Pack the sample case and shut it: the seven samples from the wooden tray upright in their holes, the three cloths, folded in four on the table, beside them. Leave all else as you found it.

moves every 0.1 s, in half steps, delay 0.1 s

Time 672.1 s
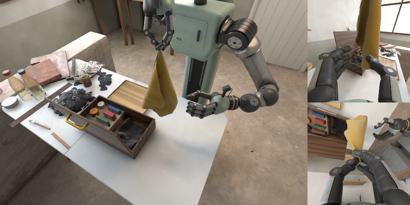C548 R502566372500594466599496488000t500493645i523495644m500510649r477499644e483517469 L532624360400497502502500600034t500527645i523474647m500474647r477475647e647657411

L499498502
hold
hold
hold
hold
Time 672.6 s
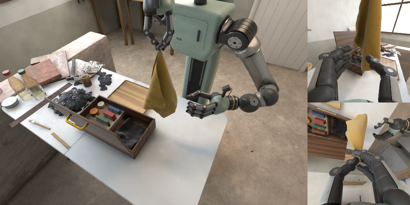C548 R502566372500594466599496488000t500493645i523495644m500510649r477499644e483517469 L531624360400497502502500600034t500527645i523474647m500474647r477475647e647657411

hold
hold
hold
hold
hold
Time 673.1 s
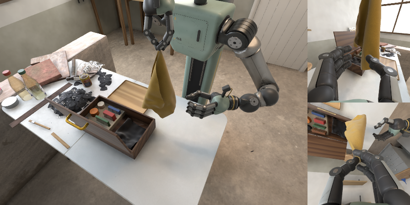C548 R502566372500594466599496488000t500493645i523495644m500510649r477499644e483517469 L531624360400497502502500600034t500527645i523474647m500474647r477475647e647657411

hold
hold
hold
hold
hold
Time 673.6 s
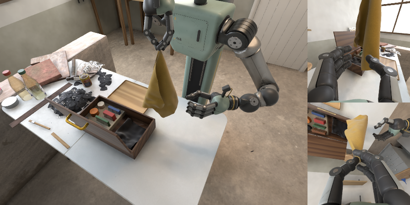C548 R502566372500594466599496488000t500493645i523495644m500510649r477499644e483517469 L531624360400497502502500600034t500527645i523474647m500474647r477475647e647657411

hold
hold
hold
hold
hold
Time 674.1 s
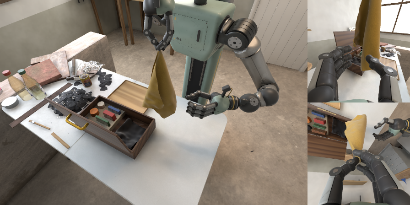C548 R502566372500594466599496488000t500493645i523495644m500510649r477499644e483517469 L531624360400497502502500600034t500527645i523474647m500474647r477475647e647657411

hold
hold
hold
hold
hold
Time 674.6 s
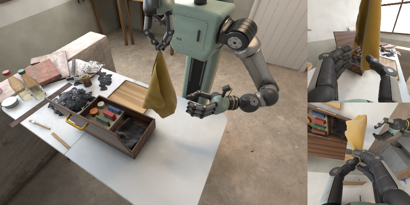C548 R502566372500594466599496488000t500493645i523495644m500510649r477499644e483517469 L531624360400497502502500600034t500527645i523474647m500474647r477475647e647657411

hold
hold
hold
hold
hold
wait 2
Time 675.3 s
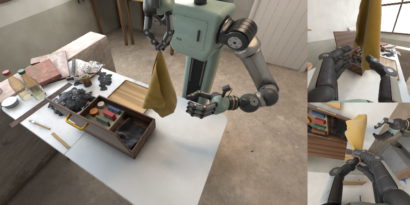C548 R502566372500594466599496488000t500493645i523495644m500510649r477499644e483517469 L531624360400497502502500600034t500527645i523474647m500474647r477475647e647657411

hold
hold
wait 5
L502500501
L507502498500498500500
L512502495501496498500
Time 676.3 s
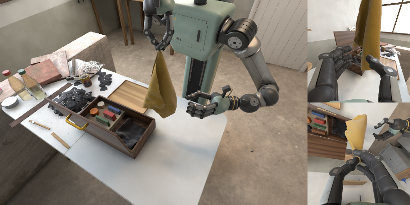C548 R502566372500594466599496488000t500493645i523495644m500510649r477499644e483517469 L532624359400497502502500600034t500527645i523474647m500474647r477475647e647657411

L515504492501494498500e517488505
L518506489501494496500e525482508
L524508484501492496500e527480508
L529510481501492496500e528478511
L533510481501490496500e532474512
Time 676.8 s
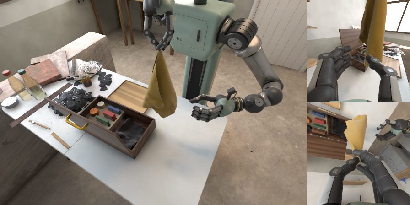C548 R502566372500594466599496488000t500493645i523495644m500510649r477499644e483517469 L537626355400500496496499600034t500527645i523474647m500474647r477475647e652654413

L535508479502490494500e534470512
L538508478502490494500e536466513
L539508476500490494500e538460512
L541508475500488492500e540456512
L543506475498490491500e538452512
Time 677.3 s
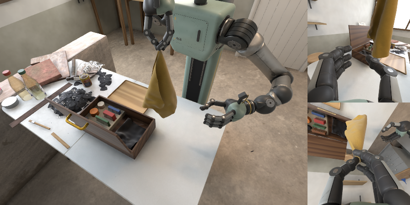C548 R502566372500594466599496488000t500493645i523495644m500510649r477499644e483517469 L547629349401506487486498599034t500527645i523474647m500474647r477475647e662645417

L545502476498490491500e539446510
L542498477497490491500e539440508
L538496478497492491500e537438503
L535494479497494491500e534436500
L531492480495494490500e530432497
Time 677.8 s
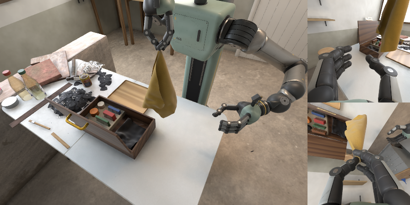C548 R502566372500594466599496488000t500493645i523495644m500510649r477499644e483517469 L559630341403514478478501598034t500527645i523474647m500474647r477475647e672630420

L526488483494496492500e527430494
L519486485494498492500e521432487
L512484487494500492500e517430484
L506482487494502494500e513428479
L498484491494504494500e508432475
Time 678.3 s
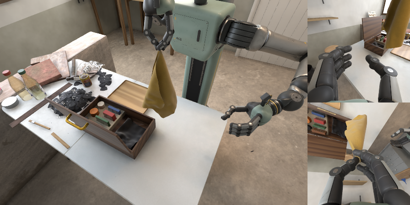C548 R502566372499594466599496488000t500493645i523495644m500510649r477499644e483517469 L565627336405521475477508597034t500527645i523474647m500474647r477475647e679611418

L492484493494506494500e503432470
L484484497495508496500e499436468
L477486501497510497500e493444460
L472488504496510499500e491450460
Re499500496 L469490507498512501500e486454458
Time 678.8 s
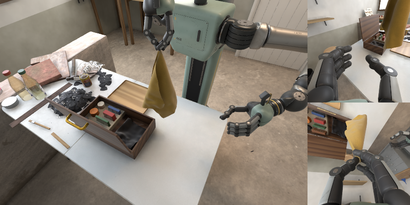C548 R502566372499594466599496488000t500493645i523495644m500510649r477499644e483517469 L561624334405524481484513598034t500527645i523474647m500474647r477475647e680594409

L465492510498512501500e482456457
L461494513499512502500e480466456
R499498504 L459496517501514504500e477476453
L459496519502514507500e478480456
L460498521502512507500e475484457
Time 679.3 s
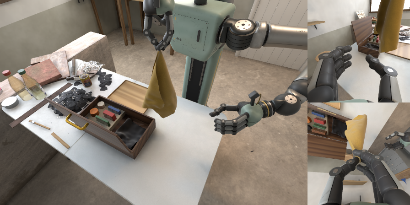C548 R502566372500594466599496488000t500493645i523495644m500510649r477499644e483517469 L551623337402521493496514599034t500527645i523474647m500474647r477475647e675583398

L461502524504512507500e478492462
L464500523504512507500e476496461
L466500521506512508500e476502461
L468502524505510510500e479506466
L470502522505508510500e481508471
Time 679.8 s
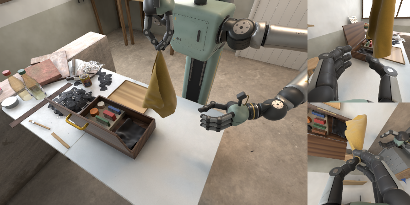C548 R502566372499594466599496488000t500493645i523495644m500510649r477499644e483517469 L541623343401514505506509599034t500527645i523474647m500474647r477475647e669581387

L475502522506508508500e480510471
L477502520506508508500e481510473
L482502519506506508500e484516476
L484500518505506510500e487518481
L487500515506504508500e488514484
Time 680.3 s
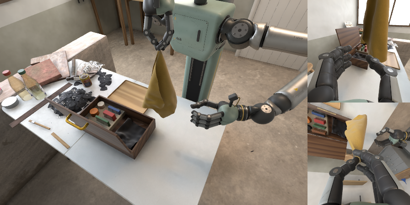C548 R502566372499594466599496488000t500493645i523495644m500510649r477499644e483517469 L534624348401505512512504599034t500527645i523474647m500474647r477475647e664583380

L488502513506504508500e486514483
L490500512504504507500
L493500510503502505500
L493498508503502503500
L495498509503502503500
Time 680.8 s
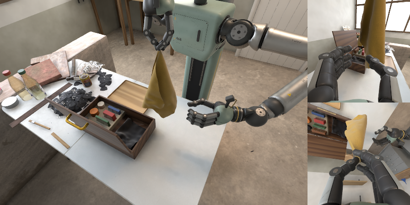C548 R502566372500594466599496488000t500493645i523495644m500510649r477499644e483517469 L532625350401498515515501599034t500527645i523474647m500474647r477475647e662587377

hold
L498500506
L499500504
hold
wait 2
L494496505
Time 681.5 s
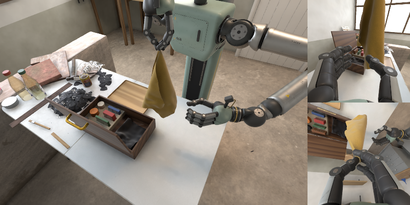C548 R502566372500594466599496488000t500493645i523495644m500510649r477499644e483517469 L531625351401497516516500599034t500527645i523474647m500474647r477475647e661588376

L487496509
L478496512499498502500
L471494512
L469494512500498500500
L469494512500496500500
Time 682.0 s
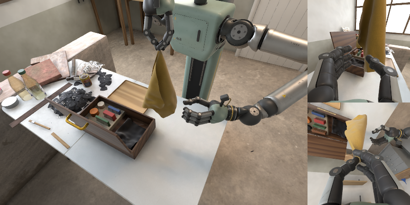C548 R502566372500594466599496488000t500493645i523495644m500510649r477499644e483517469 L527624353401496515515500599034t500527645i523474647m500474647r477475647e660590375

L471496512
L471496512
L470496510500498500500
L470496510
L470496510498498499500
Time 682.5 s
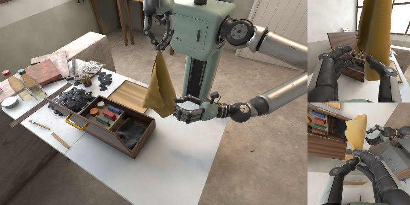C548 R502566372500594466599496488000t500493645i523495644m500510649r477499644e483517469 L519624355401496513513500599034t500527645i523474647m500474647r477475647e657596372

L470496510
L470496508
L469496505
L469496507
L471496506
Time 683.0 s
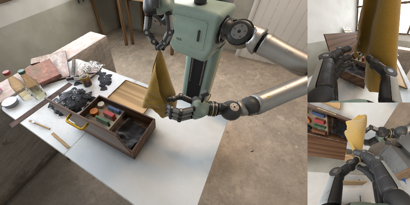C548 R502566372499594466599496488000t500493645i523495644m500510649r477499644e483517469 L510623356401496512512500599034t500527645i523474647m500474647r477475647e653602369

L475498505
L482498505
hold
hold
hold
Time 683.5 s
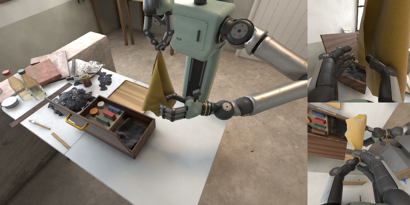C548 R502566372500594466599496488000t500493645i523495644m500510649r477499644e483517469 L504623357401496512512500599034t500527645i523474647m500474647r477475647e649607367

hold
hold
hold
hold
hold
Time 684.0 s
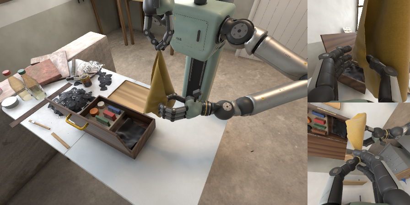C548 R502566372500594466599496488000t500493645i523495644m500510649r477499644e483517469 L505623357401496512512500599034t500527645i523474647m500474647r477475647e649606367

hold
hold
hold
hold
hold
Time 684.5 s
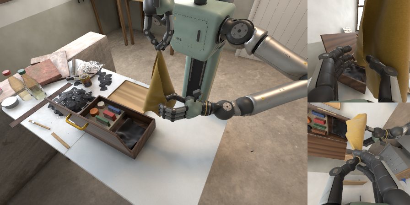C548 R502566372500594466599496488000t500493645i523495644m500510649r477499644e483517469 L505623357401496512512500599034t500527645i523474647m500474647r477475647e649606367

hold
hold
hold
hold
hold
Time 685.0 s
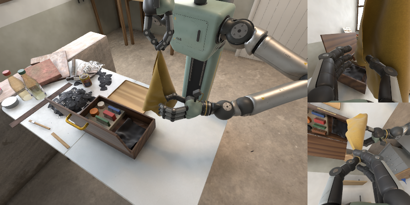C548 R502566372500594466599496488000t500493645i523495644m500510649r477499644e483517469 L505623357401496512512500599034t500527645i523474647m500474647r477475647e649606367

hold
hold
hold
hold
hold
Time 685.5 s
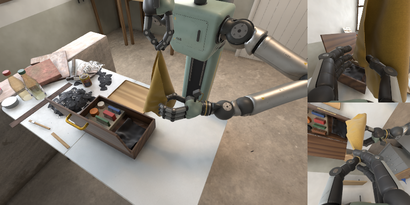C548 R502566372500594466599496488000t500493645i523495644m500510649r477499644e483517469 L505623357401496512512500599034t500527645i523474647m500474647r477475647e649606367

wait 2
L499498502t500497500i500503500m500503500r500503500
L498496499t500495500i500507500m500506500r500507500
Lt500495500i500506500m500509500r500505500
L500496500t500495500i500506500m500505500r500505500
L501498498t500495500i500506500m500505500r500505500
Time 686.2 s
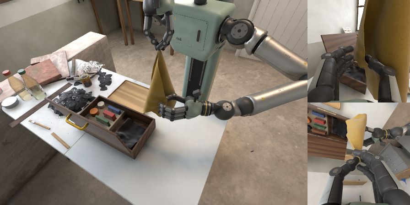C548 R502566372500594466599496488000t500493645i523495644m500510649r477499644e483517469 L504623356401496512512500599024t500522645i523480647m500481647r477480647e649607366

L499496498t500497500i500502500m500501500r500502500
L499496498t500496498i500502499m500503499r500502499
Lt500498500i500502500m500501500r500502500
L500498500t500498500i500502500r500501500
L499496498t500495498i500503499m500502499r500503499
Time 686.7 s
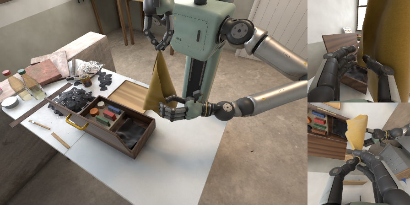C548 R502566372500594466599496488000t500493645i523495644m500510649r477499644e483517469 L504622355401496512512500599016t500518644i523484647m500484646r477484646e649607366

Lt500500501i500501500m500501500r500501500
Lt500499500i500501500r500501500
Lt500496499i500503500m500502500r500502500
Lt500499500i500499500m500499500r500500501
Lt500501500m500500501
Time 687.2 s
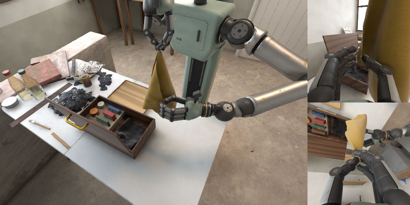C548 R502566372500594466599496488000t500493645i523495644m500510649r477499644e483517469 L504622355401496512512500599011t500514644i523487646m500485646r477486646e648607366

Lt500502501r500499500
Lt500502501
hold
hold
Lm500500499
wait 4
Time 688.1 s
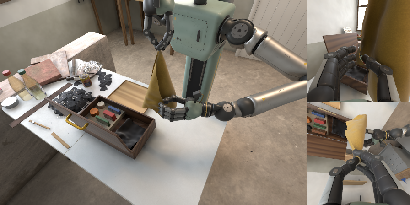C548 R502566372500594466599496488000t500493645i523495644m500510649r477499644e483517469 L504622355401496512512500599014t500517645i523485646m500485646r477485646e648607366

hold
hold
hold
L498498501
L494500500
L490500499
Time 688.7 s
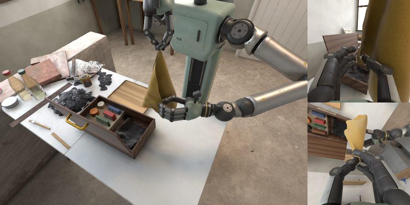C548 R502566372500594466599496488000t500493645i523495644m500510649r477499644e483517469 L504622354401496512512500599014t500517645i523485646m500485646r477485646e648607366

L492500500
L496498501
hold
hold
hold
hold
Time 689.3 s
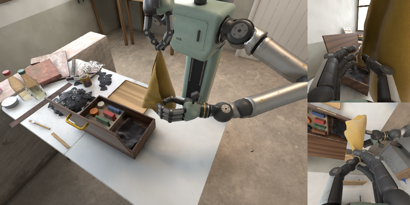C548 R502566372500594466599496488000t500493645i523495644m500510649r477499644e483517469 L502622354401496512512500599014t500517645i523485646m500485646r477485646e647608365

hold
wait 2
L499498504
Lt500499500i500501500r500501500
Lt500495500i500504500m500504500r500504500
Li500505500r500505500
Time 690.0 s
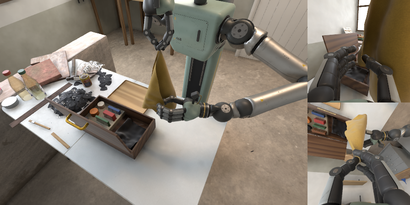C548 R502566372500594466599496488000t500493645i523495644m500510649r477499644e483517469 L502623354401496512512500599013t500516645i523485646m500485646r477485646e647608365

Lt500495500i500505500m500504500r500505500
Lt500495500i500505500m500504500r500505500
Lt500495500i500505500m500504500r500505500
Lt500495500i500505500m500504500r500505500
Lt500495500i500505500m500504500r500505500
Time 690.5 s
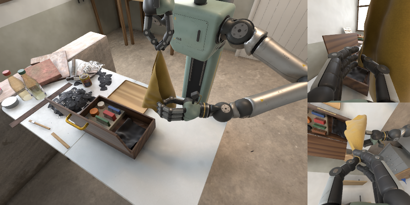C548 R502566372500594466599496488000t500493645i523495644m500510649r477499644e483517469 L502623354401496512512500599001t500509645i523492647m500491646r477492647e647608365

Lt500495500i500505500m500505500r500505500
Lt500494500i500505500m500506500r500505500
Lt500494499i500504500m500507499r500504500
Lt500494497i500502499m500505498r500502499
Lt500489494i500504498m500508496r500504498
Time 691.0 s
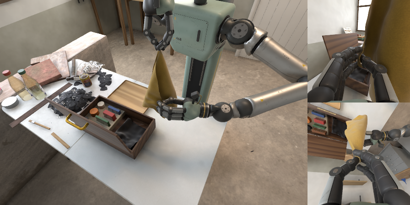C548 R502566372500594466599496488000t500493645i523495644m500510649r477499644e483517469 L502623354401496512512500599000t500508647i523499647m500491649r477499647e647608365

Lt500485492i500506497m500511495r500506497
Lm500511496
hold
hold
hold
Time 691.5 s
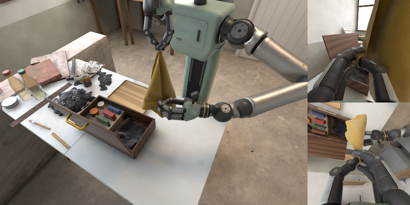C548 R502566372500594466599496488000t500493645i523495644m500510649r477499644e483517469 L502623354401496512512500599000t500504645i523504644m500489649r477504644e647608365

hold
hold
hold
hold
hold
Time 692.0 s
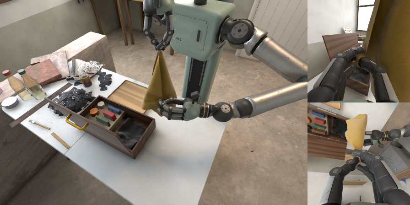C548 R502566372500594466599496488000t500493645i523495644m500510649r477499644e483517469 L502623354401496512512500599000t500504645i523505644m500489649r477505644e647608365

hold
hold
hold
hold
hold
R501498504500496500500 L510496503499500498500
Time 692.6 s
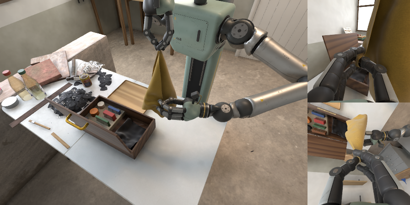C548 R502566372500594466599496488000t500493645i523495644m500510649r477499644e483517469 L502623354401496512512500599000t500504645i523505644m500489649r477505644e647608365

R501500504499492502500 L520494502497500497500
R503500505499488502500 L533492502494502494500
R505502504499484502500 L539492503492504493500
R507504504501482504500 L543490503490504493500
R506506506501482504500 L544490501490502491500
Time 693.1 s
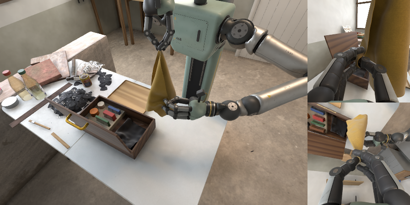C548 R502566372501594466600497497000t500493645i523495644m500510649r477499644e482517470 L509621354401500513513504599000t500504645i523505644m500489649r477505644e652602368

R508506507499482504500 L544490501490502491500
R508506507499482502500 L543490503490504493500
R506508506501482502500 L541488502490504493500
R506510506501482504500 L542488500492504491500
R511510505499482504500 L544488501490504491500
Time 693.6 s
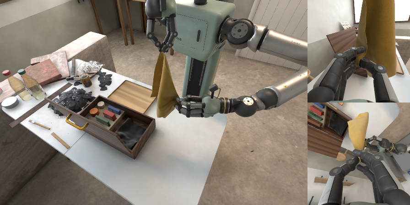C548 R504568373504594467599501514000t500493645i523495644m500510649r477499644e481517470 L521619354402510516517512598000t500504645i523505644m500489649r477505644e660590375

R510508507499482502500 L544488501490502493500
R510510507501482502500 L542488500490502493500
R510512507501482504500 L542490500492504491500
R513514506499482504500 L542488500492504491500
R512512508499484502500e499500502 L542488500490504493500
